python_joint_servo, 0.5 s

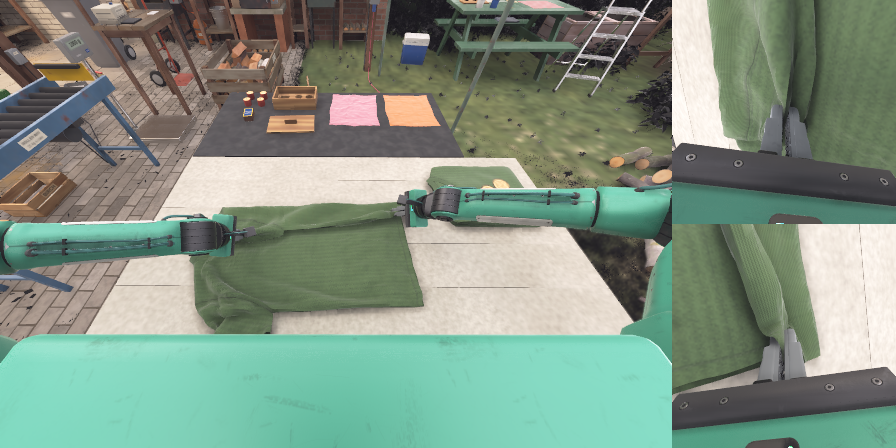R joints 83 53 -114 108 46 -29 163, 610 -205 28, 50 38 -78, 84 2 55, 3. L joints 82 65 -117 126 27 -57 -8, 514 308 33, 56 0 -83, -83 7 -56, 5. Torso joints 646. Base. Head 0 54. Camera 128 0 627, 58 0 -81, 0 -100 0
right.servo_j([1.440, 0.924, -1.997, 1.888, 0.797, -0.510, 2.849])
right.gripper.move(0.003)
left.servo_j([1.424, 1.142, -2.042, 2.202, 0.466, -0.992, -0.133])
left.gripper.move(0.005)
torso.move(0.646)
base.move(0.000, 0.000, 0.000)
head.move(0.001, 0.943)

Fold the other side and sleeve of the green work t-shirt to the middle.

right.servo_j([1.391, 0.958, -1.911, 1.916, 0.835, -0.557, 2.781])
right.gripper.move(0.028)
left.servo_j([1.439, 1.156, -2.039, 2.226, 0.482, -1.011, -0.138])
left.gripper.move(0.028)
head.move(0.000, 0.941)
